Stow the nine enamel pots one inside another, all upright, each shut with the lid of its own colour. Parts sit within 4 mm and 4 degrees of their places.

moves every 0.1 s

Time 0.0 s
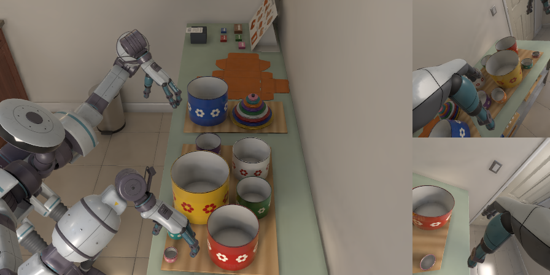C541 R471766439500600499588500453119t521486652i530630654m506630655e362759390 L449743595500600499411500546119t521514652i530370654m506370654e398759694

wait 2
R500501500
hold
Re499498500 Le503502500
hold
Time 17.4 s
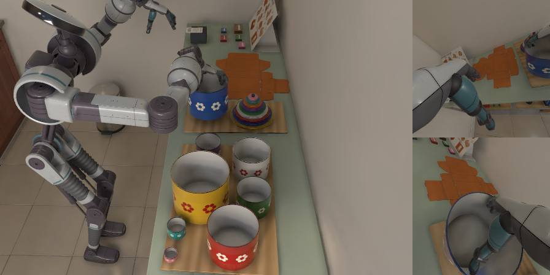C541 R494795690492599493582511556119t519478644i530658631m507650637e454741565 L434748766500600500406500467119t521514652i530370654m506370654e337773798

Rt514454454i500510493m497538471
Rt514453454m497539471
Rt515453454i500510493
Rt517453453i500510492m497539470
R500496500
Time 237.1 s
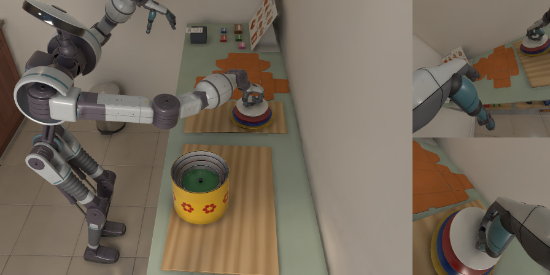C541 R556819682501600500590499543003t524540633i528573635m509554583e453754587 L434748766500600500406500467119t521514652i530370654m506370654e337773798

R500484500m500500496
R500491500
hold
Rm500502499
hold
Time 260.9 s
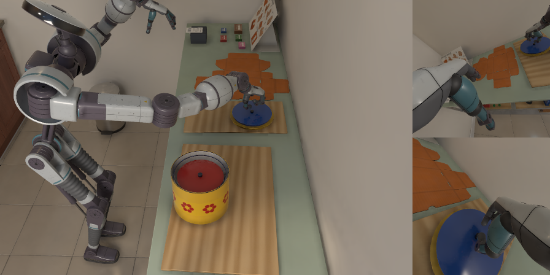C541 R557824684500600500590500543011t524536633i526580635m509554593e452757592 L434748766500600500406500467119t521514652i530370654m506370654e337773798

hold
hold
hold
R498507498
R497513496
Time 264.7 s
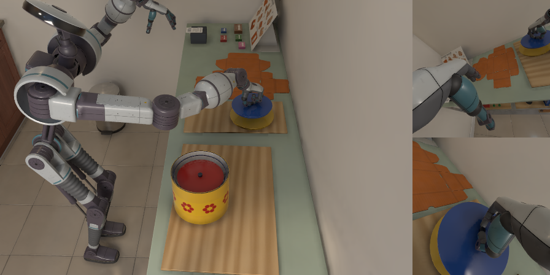C541 R555815679501600499591499542004t524539633i527572635m509555578e454753584 L434748766500600500406500467119t521514652i530370654m506370654e337773798

R485469468501503501500e501485454
R482469460501504501500e499485447
R480472454500504501500e496486444
R478476453500504501500e493488445
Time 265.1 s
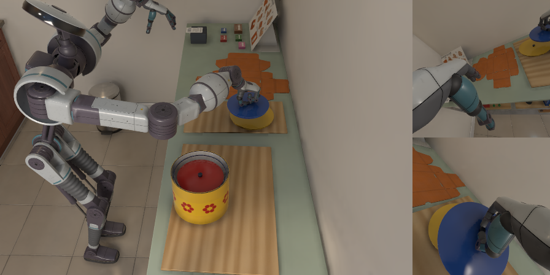C541 R548804665502600500593499538004t524539633i527572635m509555578e454747563 L434748766500600500406500467119t521514652i530370654m506370654e337774798

R477478452500504501500e490489446
R477480451500504502500e487490447
R477482450500504502500e485491449
R477482450500504501500e482491450
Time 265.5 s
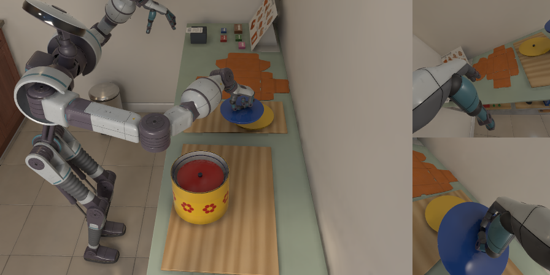C541 R538795642501600500595499531004t524539633i527572635m509555578e449743540 L434748766500600500406500467119t521514652i530370654m506370654e337774798

R477483450499504501500e480491452
R477483450500504501500e479491454
R477484450500504502500e477491455
R477483450500504502500e475491457
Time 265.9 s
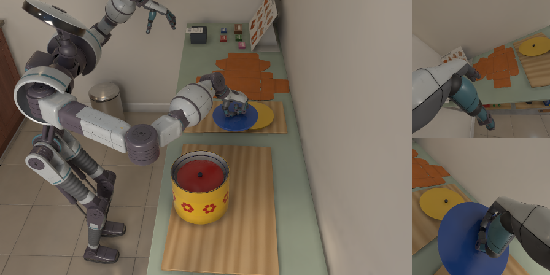C541 R529789622501600500597499526004t524539633i527572635m509555578e440740520 L434748766500600500406500467119t521514652i530370654m506370654e337774798

R477482449499505501500e473491458
R477482449500505501500e471491459
R477483450500504501500e470491461
R477482450500504501500e468491462
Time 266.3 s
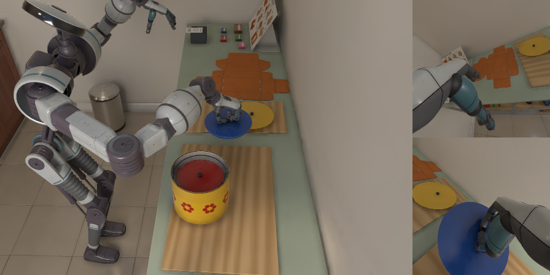C541 R519782601501600500598499520004t524539633i527572635m509555578e428736503 L434748766500600500406500467119t521514652i530370654m506370654e337773798

R477483450499504501500e467492464
R477483450500504501500e465492466
R477482450500504501500e463492467
R477483449500505501500e462492469
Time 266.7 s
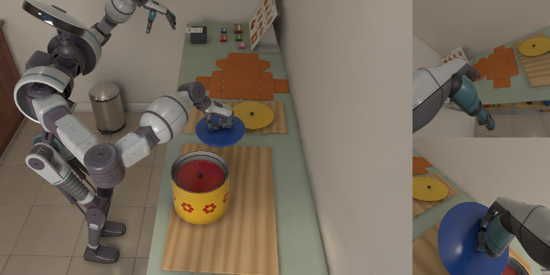C541 R511776584501600500599498515004t524539633i527572635m509555578e413733488 L434748766500600500406500467119t521514652i530370654m506370654e337773798

R477484449500505501500e461493471
R477484450500504501500e459494472
R477486450500504501500e458495474
R477490450499504501500e458496476
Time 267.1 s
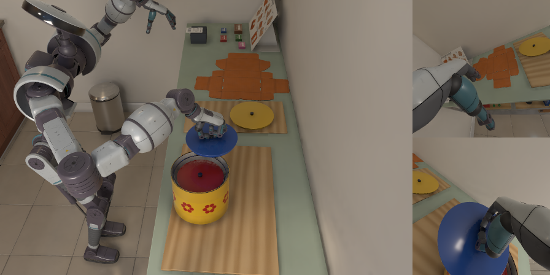C541 R501770560501600500600499508004t524539633i527572635m509555578e396731476 L434748766500600500406500467119t521514652i530370654m506370654e337773798

R479493454499504501500
R481499458500504501500
R484505464500503501500
R486510469500503501500
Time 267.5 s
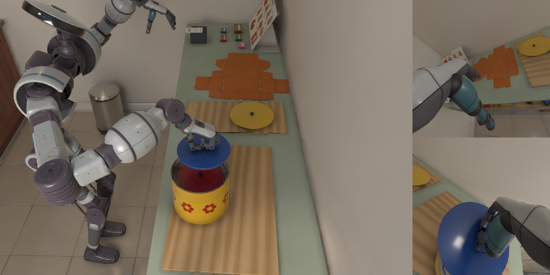C541 R493770544500600500600500503004t524539633i527572635m509555578e381731468 L434748766500600500406500467119t521514652i530370654m506370654e337773798

R488515476500502500500
R490521480500502500500t503512495
R493528486
R496531492
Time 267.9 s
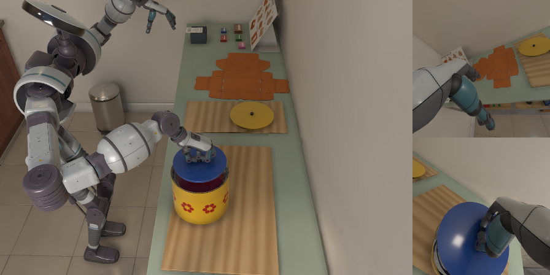C541 R489780536500600500600500500004t524539633i527572635m509555578e372734465 L434748766500600500406500467119t521514652i530370654m506370654e337773798

R499528497e496504499
R500521499e499502500
R500510500
R499504500500501500500
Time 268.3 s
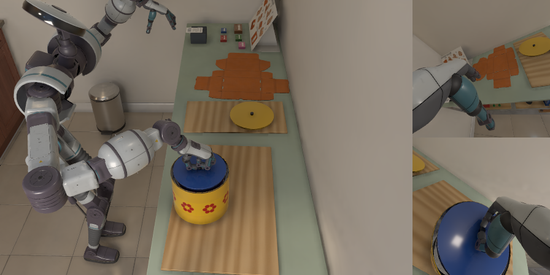C541 R489788536500600500600500500004t524539633i527572635m509555578e371735465 L434748766500600500406500467119t521514652i530370654m506370654e337773798

hold
hold
hold
R500502500
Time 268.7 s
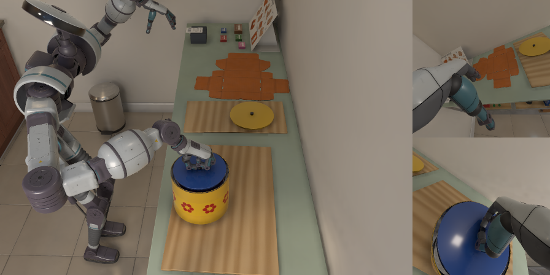C541 R489788536500600500600500500004t524539633i527572635m509555578e371735465 L434748766500600500406500467119t521514652i530370654m506370654e337773798

R500504499
R500506499
R500506499499500500500
R500507500
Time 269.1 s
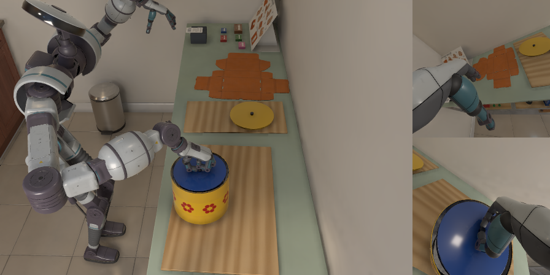C541 R489791535500600500600500500004t524539633i527572635m509555578e371736465 L434748766500600500406500467119t521514652i530370654m506370654e337773798

R500507500
R500507500
R500506500
R500504500
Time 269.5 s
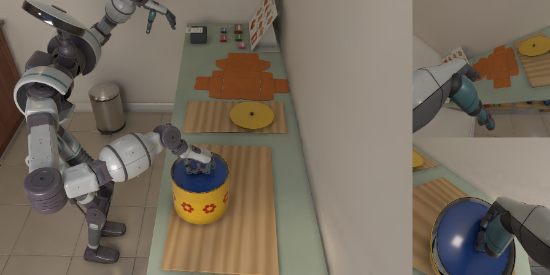C541 R489794535500600499600500500004t524539633i527572635m509555578e371737465 L434748766500600500406500467119t521514652i530370654m506370654e337773798

hold
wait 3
Rt501506498i501495498
R500497500t500500501i500499500
R500488500t500499500i500501500
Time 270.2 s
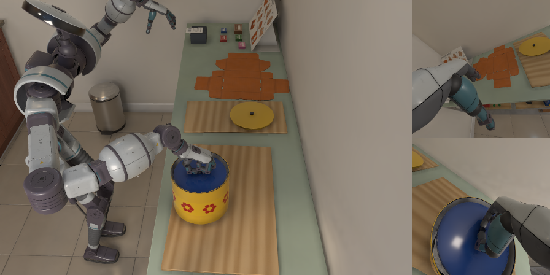C541 R489793535500600499600500500006t524538634i527573636m509555578e371737465 L434748766500600500406500467119t521514652i530370654m506370654e337773798

R500477501
R501467504t500499499i500502499m500500501
R503465508500499500500t500496500i499507500m500499507e508489502
R508470516500498500500i499507500m500498509
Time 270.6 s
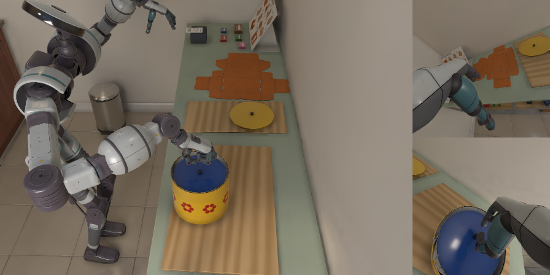C541 R490780537501600500600499500009t524536633i527577635m509555582e372734465 L434748766500600500406500467119t521514652i530370654m506370654e337773798

R512479525500498501500t500498500m500498509
R517490536500497501500t500501500m500500507
R521497543500496500500t500501500i500501501m499501505
R523504549500496500500m499501504e544501520
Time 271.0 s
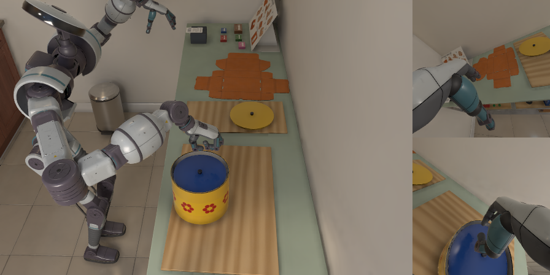C541 R497776553500600500600500505011t524536633i526580635m508554591e386733470 L434748766500600500406500467119t521514652i530370654m506370654e337773798

R523508550500496500500e545501523
R523511551500495500500m500500501e544503525
R523514550500495499500e542507527
R523516550500496499500e541508529
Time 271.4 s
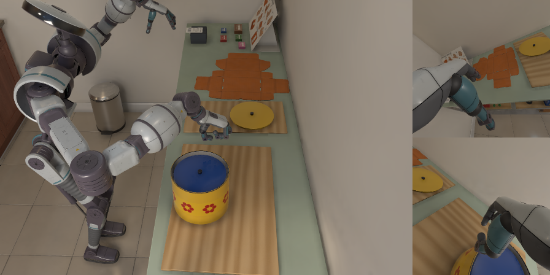C541 R506780571500600499599501511011t524536633i526581636m508554593e404734481 L434748766500600500406500467119t521514652i530370654m506370654e337773798

R523517550501496499500e539508530
R523518550501496499500e538509532
R523516550500496499500e536509533
R523516549500496499500e535509535
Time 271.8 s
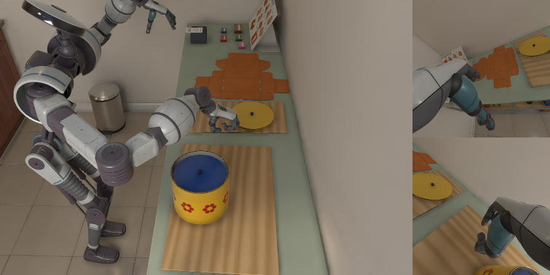C541 R516788594500600499599500517011t524536633i526581636m508554593e420738494 L434748766500600500406500467119t521514652i530370654m506370654e337773798

R523516549500495499500e533509536
R523517549501495499500e532509538
R523516550501496499500e530509539
R523516550500496499500e528510541
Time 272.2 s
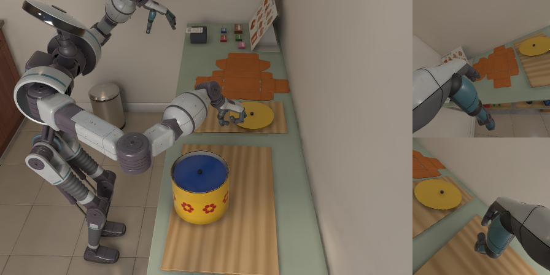C541 R526795615500600500597500523011t524536633i526581636m508554593e433741510 L434748766500600500406500467119t521514652i530370654m506370654e337773798

R523516550500496499500e526510543
R523516549500496499500e524509544
R523517549501496499500e522509544
R523517549501496499500e521510546
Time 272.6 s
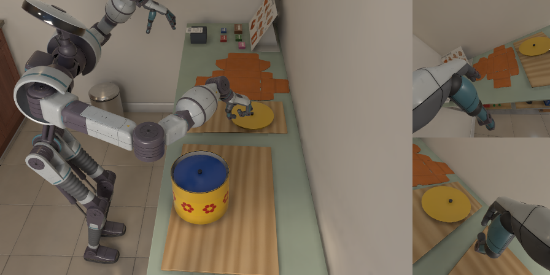C541 R535801635499600500596501529011t524536633i526581636m508554593e444745529 L434748766500600500406500467119t521514652i530370654m506370654e337773798

R523517549500496499500e519510548
R523517549500496499500e517510550
R523517549501496498500e514509551
R523517548501496498500e511509552
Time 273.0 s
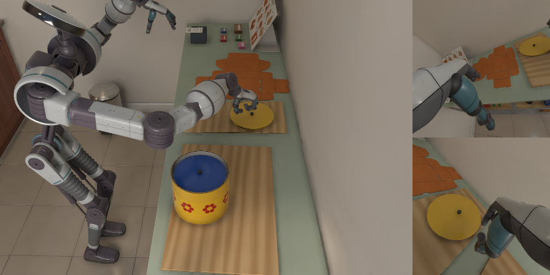C541 R544809656499600500594501535011t524536633i526581636m508554593e451748551 L434748766500600500406500467119t521514652i530370654m506370654e337773798

R523518547500496498500e509510554
R521520543500496499500e506511552
R519520539501497499500e504511549
R517517533501497498500
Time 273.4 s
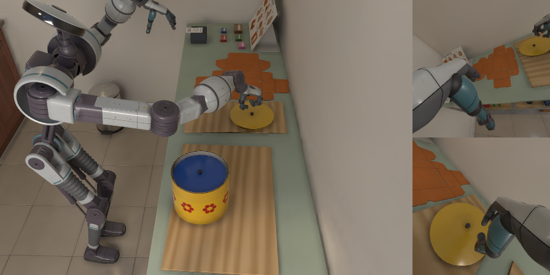C541 R552816674499600500592501540011t524536633i526581636m508554593e454752573 L434748766500600500406500467119t521514652i530370654m506370654e337773798

R514519528
R511519522500498498500
R509519517
R507518511500499499500
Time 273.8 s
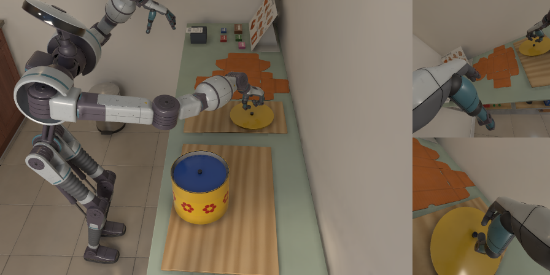C541 R556824683500600500591500542011t524536633i526581636m508554593e453756588 L434748766500600500406500467119t521514652i530370654m506370654e337773798

R505517507
R502512503
hold
hold
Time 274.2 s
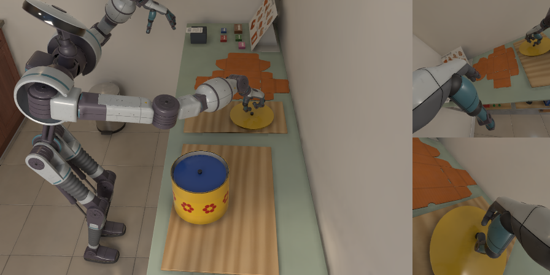C541 R557828684500600500590500543011t524536633i526581636m508554593e452759593 L434748766500600500406500467119t521514652i530370654m506370654e337773798

hold
hold
R499506498
R498512496
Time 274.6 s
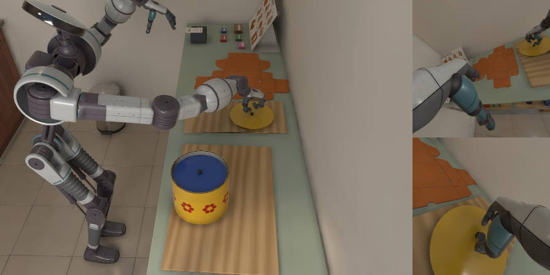C541 R557829683501600500590499543011t524536633i526581636m508554593e452759592 L434748766500600500406500467119t521514652i530370654m506370654e337773798

R497515495
R498513496e499504496
R499511498
R500509499
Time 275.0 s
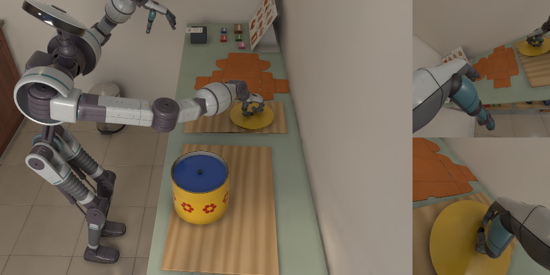C541 R556834682501600500590499543011t524536633i526581636m508554593e451761591 L434748766500600500406500467119t521514652i530370654m506370654e337773798

hold
R500502500
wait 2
Rt500503500i500497500
Rt500505500i500495500
hold
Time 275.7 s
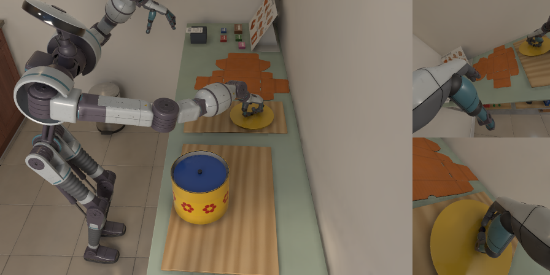C541 R556835682501600500590499543008t524538633i526578635m508554593e451762591 L434748766500600500406500467119t521514652i530370654m506370654e337773798

Rt500498500i500496501
Ri500496501
Ri500499501
Rt501504498i501497498m500500499
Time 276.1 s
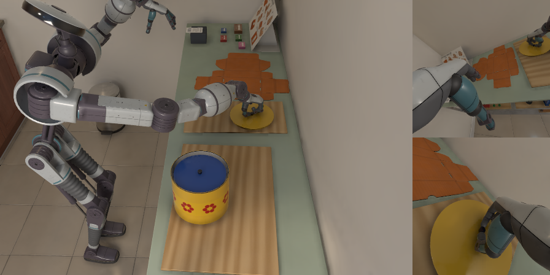C541 R556835682501600500590499543007t524536633i527574635m508554593e451762591 L434748766500600500406500467119t521514652i530370654m506370654e337773798

Rt501509497i501493496m500500496
Rt501513495i502490494
Ri502491496m500500496
R500498500t501511496i502490496m500500496
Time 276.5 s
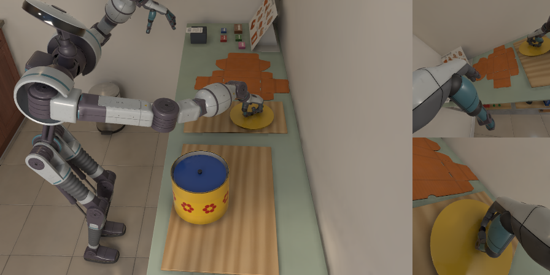C541 R556835682501600500590499543003t524540632i527573634m508554588e451762591 L434748766500600500406500467119t521514652i530370654m506370654e337773798

R500494500m500500496
R500488500t501511496i502489495m500500496
R500481500t501512496i501488495m500500496
R500479500
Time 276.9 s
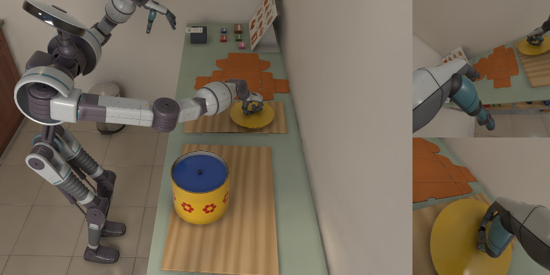C541 R556833682501600500590499543003t524540633i528573635m508554584e452761590 L434748766500600500406500467119t521514652i530370654m506370654e337773798

R500480500t502512495i502488494m501500496
R499486501
hold
R500499500m500502499
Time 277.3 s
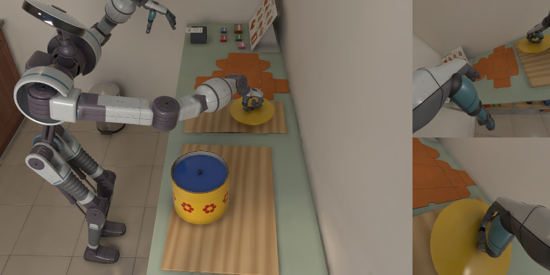C541 R556826682501600500590499543003t523540633i527572635m509554580e452758589 L434748766500600500406500467119t521514652i530370654m506370654e337773798

hold
hold
R499490499
R498481496e503489490
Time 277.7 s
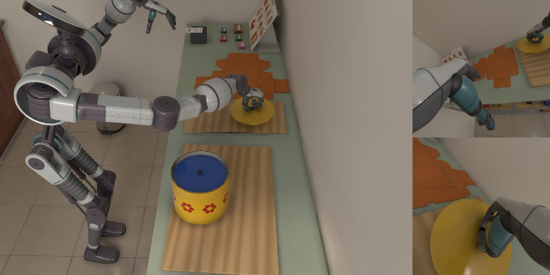C541 R556826682501600500590499543004t523540633i527572635m509556579e452758589 L434748766500600500406500467119t521514652i530370654m506370654e337773798

R495471489e504483479
R491468481500501501500e504483469
R487465472501503501500e503483457
R483467464500503501500e500484450
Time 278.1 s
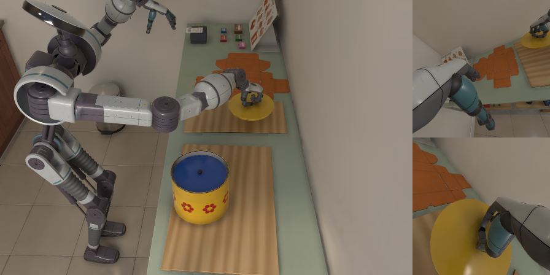C541 R553813675501600500591499541004t523540633i527572635m509556579e454751576 L434748766500600500406500467119t521514652i530370654m506370654e337773798

R481469457500503501500e497485446
R479473455500504501500e494486446
R478478453500504502500e491489446
R477479452500504502500e489489448
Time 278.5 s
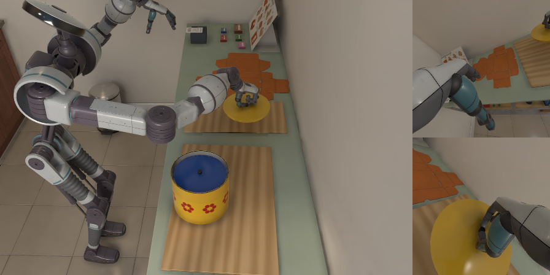C541 R545802657501600500593499536004t523540633i527572635m509556579e452746554 L434748766500600500406500467119t521514652i530370654m506370654e337774798

R477481451500504502500e486490449
R477482451499504501500e484490451
R477483451499504501500e482491453
R477483451500504502500e480491454
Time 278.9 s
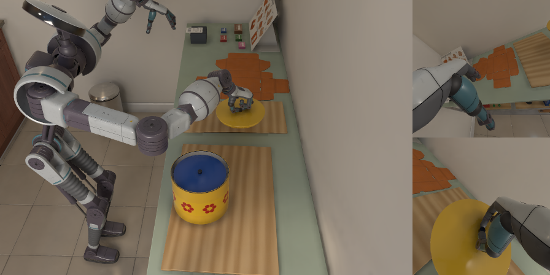C541 R537796640501600500595499531004t523540633i527572635m509556579e446742533 L434748766500600500406500467119t521514652i530370654m506370654e337773798

R477483451500504502500t503513494e479491456
R478483450500505502500e477491457
R477483450499505501500e475491458
R477482451499504501500e473490459
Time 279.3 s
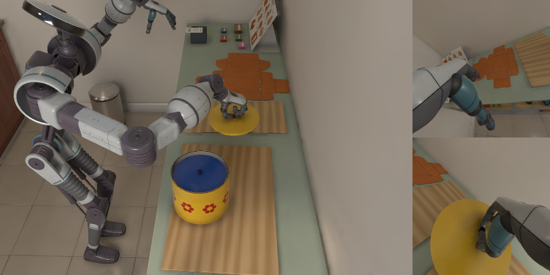C541 R527788617501600500597500524004t524540633i527572635m509556579e436739514 L434748766500600500406500467119t521514652i530370654m506370654e337773798

R477483451499504501500e472491461
R477483451500504502500e470491462
R477483451500504502500e468491463
R478483451500504501500e467491465
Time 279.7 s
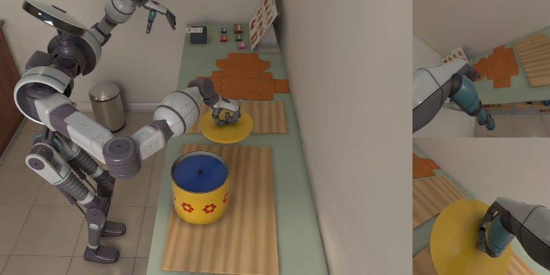C541 R518782600500600500598500519004t524540633i527572635m509556579e424735498 L434748766500600500406500467119t521514652i530370654m506370654e337773798

R478483450499504501500e466492467
R477483450499505501500e464493468
R477483451500505501500e463493470
R477484451500504502500e462493472
